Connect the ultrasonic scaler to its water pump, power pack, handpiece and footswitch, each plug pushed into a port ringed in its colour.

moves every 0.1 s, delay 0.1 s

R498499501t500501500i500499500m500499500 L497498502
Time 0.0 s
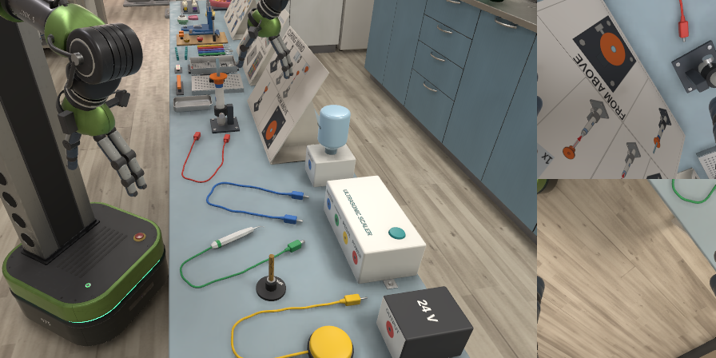C536 R432606400500600500590500455126t500425646i512574647m488574647e381520439 L502606528500600500410500544126t500575645i512426647m488426647e447508549

R489503494498498499500t500509500i500491500m500491500 L502498498498500496500
R476510484495494497500t500512500i500488500m500488500 L511497492496501490500
R461514476492491496500t500511500i500489500m500489500 L515495487494501485500
R453514474491490496500t500510499i500490499m500490499 L515490485493501482500
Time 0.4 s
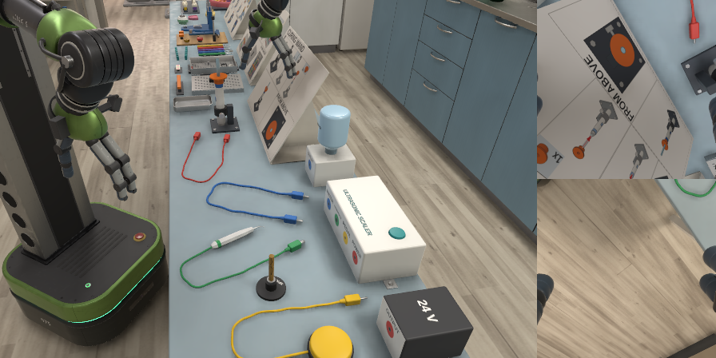C536 R424610394503600495592495462107t500437646i512561647m488561647e374527441 L507606525511599495411512545126t500575645i512426647m488426647e441516550

R448511476490490497500t500511500i500489500m500489500 L510485487492501481500
R446507479490490499500t500511500i500489500m500489500 L506480489492502481500
R445503483490490500500t500512500i500488500m500488500 L501474492492502481500
R444500487491491501500t500511500i500489500m500489500 L495469494492501481500
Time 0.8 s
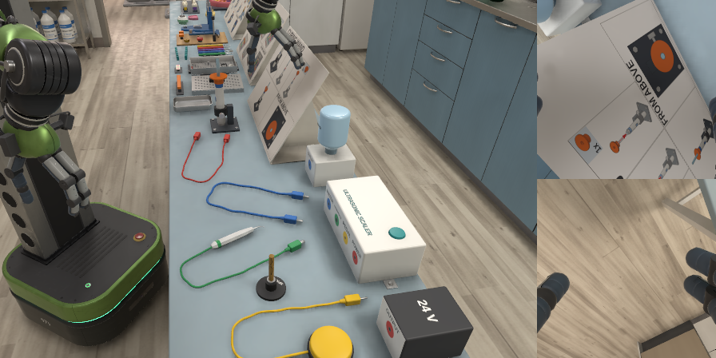C536 R408612387506599486596490473083t500449646i512550647m488550647e359538448 L509600521530595487417532545126t500575645i512426647m488426647e428530554

R443496491491491502500t500511500i500489500m500489500 L488464497492501482500
R443493495491492503500t500511500i500488500m500488500 L482459500492501482500
R455492498493494503500t500512500i500488500m500488500 L483465502494501485500
R473495500t500504499i500497499m500497499 L488478502
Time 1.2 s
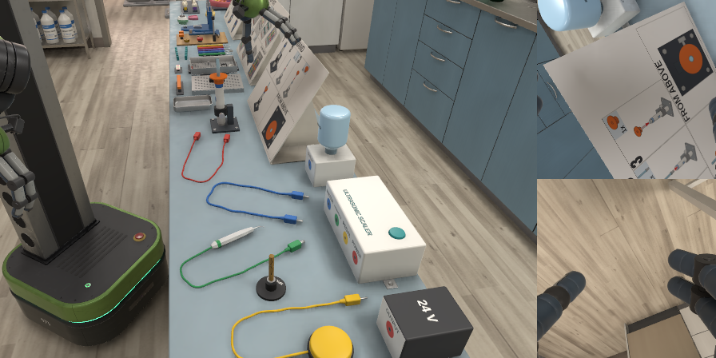C536 R388610385506597476598490484053t500464646i512534647m488534647e345546458 L504586520550584478427554541126t500575645i512426647m488426647e412540560

Rt500515497i500489498m500489498
R499500500499500501500t500504499i500497499m500497499
Rt500513498i500489499m500489499
Rt500496501i500501501m500501501
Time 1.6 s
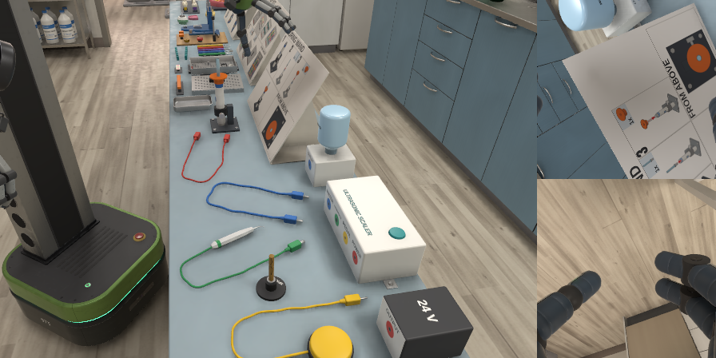C536 R387610384505597475598491484040t500472644i512529646m488529646e343546459 L504585520551583478428555541126t500575645i512426647m488426647e410541561

B500499502
B500495507
B499491513
B499486521
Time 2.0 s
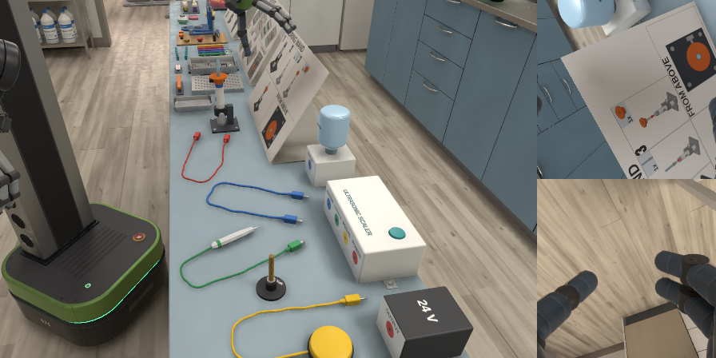C536 R389610385505597475599491486045t500468645i512530646m488530646e344546458 L503585522551583478427555540126t500575645i512426647m488426647e409541561

B499481528
B500476534
B500471540
B500467547
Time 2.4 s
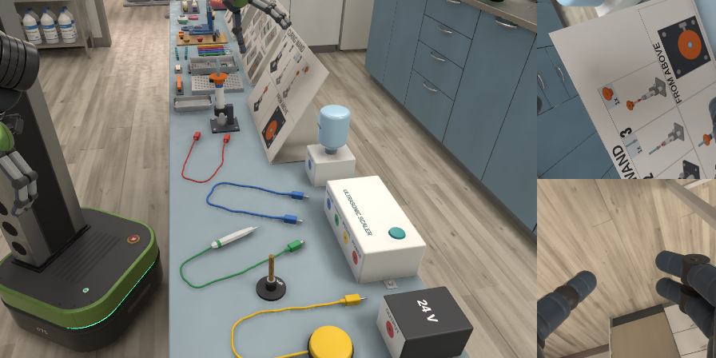C536 R399610382508597476599491496045t500468645i512530646m488530646e347546451 L500585530553583483423555533126t500575645i512426647m488426647e402541560

B499464553
B499460559
B500456564
B501453568
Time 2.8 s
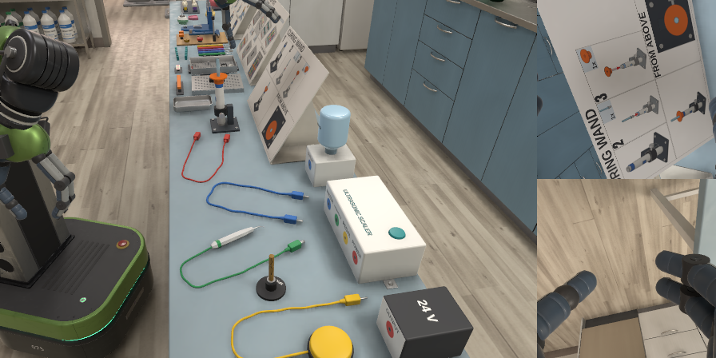C536 R417610381512597477599491512045t500468645i512530646m488530646e354546439 L491585543555583493419555519126t500575645i512426647m488426647e390541556

R499500499 B501451572
B500448576
B500445580
B501443583
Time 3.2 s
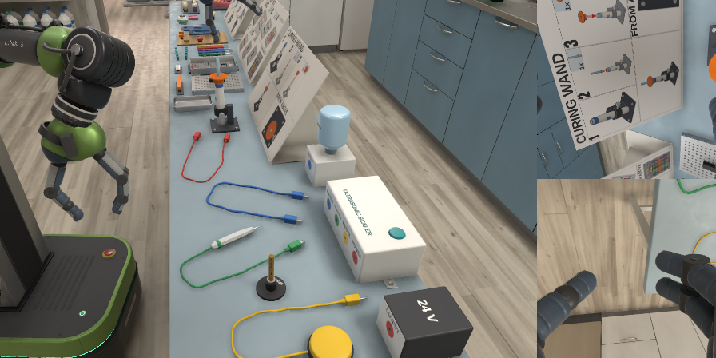C536 R441610383516597480594491534045t500468645i512530646m488530646e367546427 L478585558555583505417555501126t500575645i512426647m488426647e376541549

B501442585
B501441586
B501440587
B502440588
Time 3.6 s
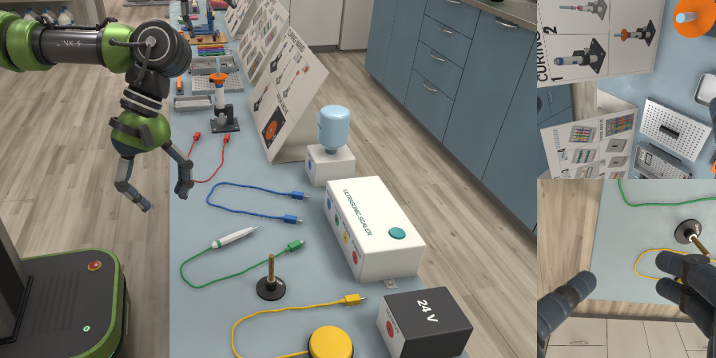C536 R466610393521597485582491556045t500468645i512530646m488530646e383546416 L458585571553583519419555480126t500575645i512426647m488426647e362541537

B502440588
B501440587
B501441585
B501443584
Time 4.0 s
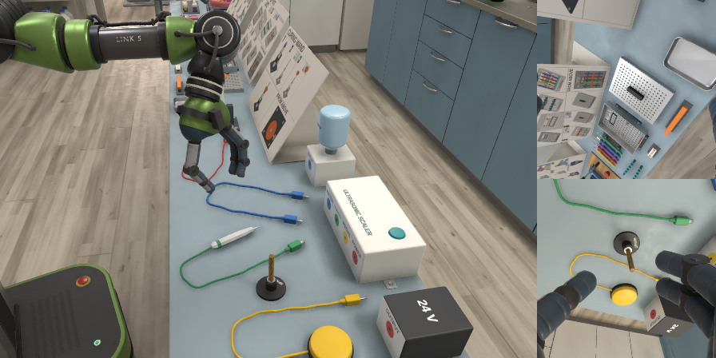C536 R489610408524597491565491575045t500468645i512530646m488530646e403546410 L436585579546583531427555460126t500575645i512426647m488426647e352541521

B501444582
B500446579
B500448575
B500451571
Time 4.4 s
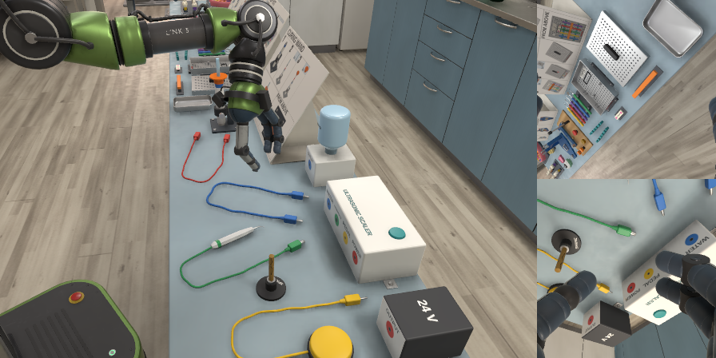C536 R506610427525597497546491588045t500468645i512530646m488530646e421546409 L415585581538583541438555445126t500575645i512426647m488426647e346541505

B501454567
B500458562
B500461557
B499465551
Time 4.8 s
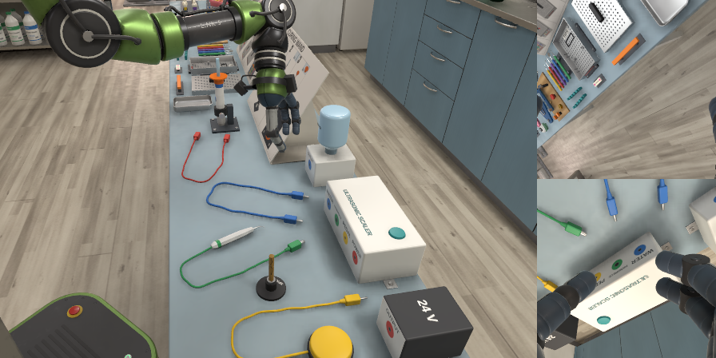C536 R516610446525597502528491596045t500468645i512530646m488530646e436546411 L396585578528583548450555433126t500575645i512426647m488426647e344541492

B500469545
B499474539
B499478532
B499482526
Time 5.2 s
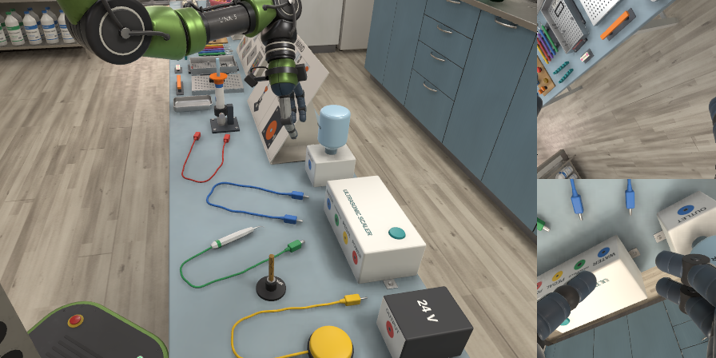C536 R520610456525597504518491598045t500468645i512530646m488530646e444546414 L387585576523583550457555429126t500575645i512426647m488426647e344541483

B500487519
B500492512
hold
hold
